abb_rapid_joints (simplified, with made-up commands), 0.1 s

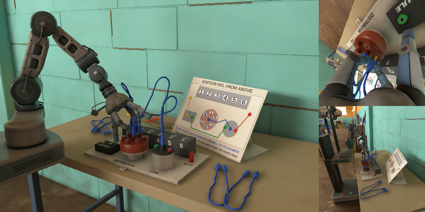R joints -57 90 13 132 26 6 -54, 400 -201 110, 12 -61 -79, 98 20 0, 11, tips 0 -14 157, 109 0 151, 0 16 157, -100 0 155. Torso joints 576. Base. Camera -398 -1075 529, 71 65 -27, 67 -74 -2
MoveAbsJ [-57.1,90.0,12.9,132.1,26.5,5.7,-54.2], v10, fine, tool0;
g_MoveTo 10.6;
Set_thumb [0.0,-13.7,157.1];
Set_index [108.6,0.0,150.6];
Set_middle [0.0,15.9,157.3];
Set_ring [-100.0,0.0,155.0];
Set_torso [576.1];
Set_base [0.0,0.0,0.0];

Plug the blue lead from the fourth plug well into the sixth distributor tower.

MoveAbsJ [-57.4,90.1,12.5,132.5,26.6,5.8,-53.9], v20, fine, tool0;
g_MoveTo 0.0;
Set_thumb [0.0,-1.4,150.7];
Set_index [108.9,0.0,150.3];
Set_middle [0.0,-3.0,146.7];
Set_ring [-98.6,0.0,155.7];
